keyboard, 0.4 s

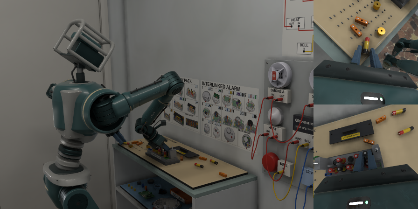R 40 576 1766, 61 72 34, 50 -1 -87, 13. L -223 618 2085, 63 71 -32, -45 0 -89, 25. Base. Camera 646, -1 19 98, 100 3 0

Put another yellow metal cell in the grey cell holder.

R> f1 z15 L> x25
